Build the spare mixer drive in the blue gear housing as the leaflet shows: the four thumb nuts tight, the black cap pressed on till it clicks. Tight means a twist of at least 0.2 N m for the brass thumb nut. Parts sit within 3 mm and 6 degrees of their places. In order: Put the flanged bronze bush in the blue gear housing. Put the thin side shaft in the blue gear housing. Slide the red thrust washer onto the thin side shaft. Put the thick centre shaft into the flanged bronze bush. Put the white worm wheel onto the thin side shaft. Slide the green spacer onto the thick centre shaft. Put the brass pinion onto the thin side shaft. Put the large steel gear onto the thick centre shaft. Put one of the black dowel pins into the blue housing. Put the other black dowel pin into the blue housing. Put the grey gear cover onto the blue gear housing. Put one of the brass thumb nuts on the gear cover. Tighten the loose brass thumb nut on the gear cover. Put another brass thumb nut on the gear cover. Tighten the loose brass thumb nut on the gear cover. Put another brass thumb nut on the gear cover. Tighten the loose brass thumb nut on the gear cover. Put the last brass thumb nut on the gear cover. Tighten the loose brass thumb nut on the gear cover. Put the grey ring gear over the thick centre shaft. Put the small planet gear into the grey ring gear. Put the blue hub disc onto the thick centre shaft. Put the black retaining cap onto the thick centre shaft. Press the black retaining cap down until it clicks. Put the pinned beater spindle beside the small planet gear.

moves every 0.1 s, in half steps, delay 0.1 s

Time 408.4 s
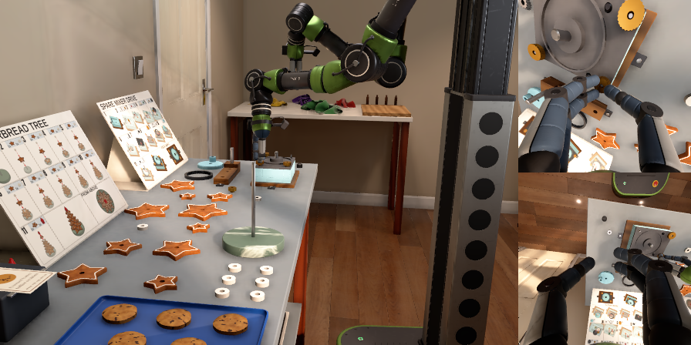C514 R528537715497600501507501400026t500477645i512521646m488521646e606524693 L500589654497596529510529405006t500508642i512484648m488485648e570513607

hold
Lt500483491i500522490m500521490
Lt500495497i500511494m500510494
Lt500509502i500499498m500498498
Lt500514504i500495499m500494499
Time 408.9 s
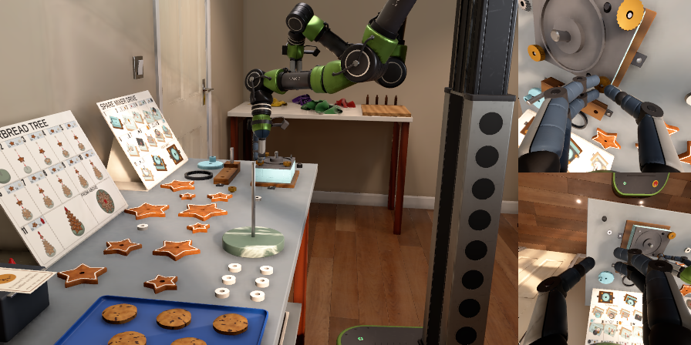C514 R528537715497600501507501400026t500477645i512521646m488521646e606524693 L500589654497596529510529405006t500508642i512485647m488485647e570513607

Lt500516505i500493500m500493500
Lt500514504i500495501
Lt500504500m500498500
Lt500499499
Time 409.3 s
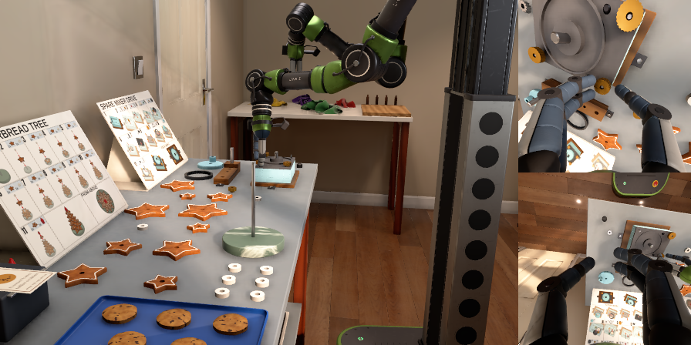C514 R528537715497600501507501400026t500477645i512521646m488521646e606524693 L500590655497596529509529405029t500525646i512479647m488479647e570513607

L500496500497516500500
L498492501493540501500
L497484503486564502500t500499500
L497476505476578505500
